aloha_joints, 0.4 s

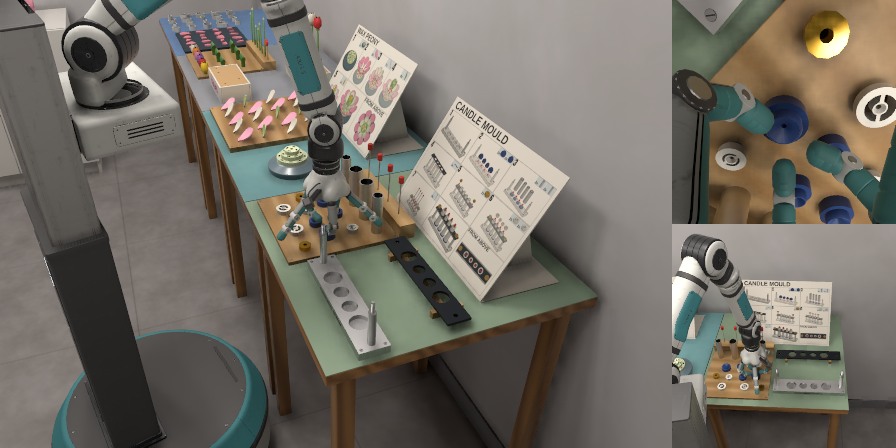R joints 37 46 116 0 17 -109, 413 -265 31, 0 0 -100, 32 95 0, 34, tips 0 -25 132, 113 -37 129, 15 20 133, -15 20 133, -113 -37 129. Torso joints 785. Camera -177 -1219 799, 45 69 -56, 84 -54 0
[0.647, 0.809, 2.029, 0.007, 0.304, -1.895, 0.21, 0.000, -0.025, 0.132, 0.113, -0.037, 0.129, 0.015, 0.020, 0.133, -0.015, 0.020, 0.133, -0.113, -0.037, 0.129, 0.785]

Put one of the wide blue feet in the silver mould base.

[0.647, 0.830, 2.019, 0.007, 0.293, -1.895, 0.17, 0.000, -0.020, 0.132, 0.113, -0.037, 0.129, 0.012, 0.017, 0.133, -0.012, 0.017, 0.133, -0.113, -0.037, 0.129, 0.785]
